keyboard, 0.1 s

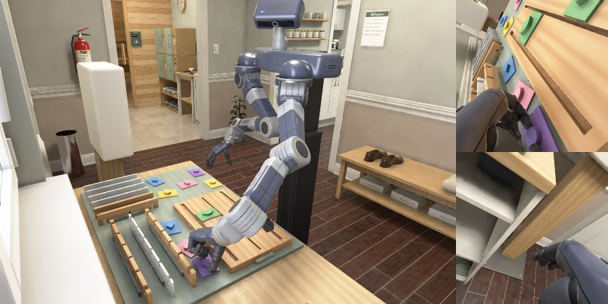R -38 662 1454, 0 100 0, -94 0 -33, 96, tips 15 -12 123, 21 106 124, 4 106 125, -13 107 122, -28 104 102. L -59 566 612, -28 95 -16, 50 0 -87, 10, tips 17 -28 107, 18 -63 108, 6 -43 68, -9 -41 60, -22 -40 55. Base. Camera 1448, 0 37 93, 100 -1 0

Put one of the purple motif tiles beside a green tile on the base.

L> a1 r12 w3 q3 x4
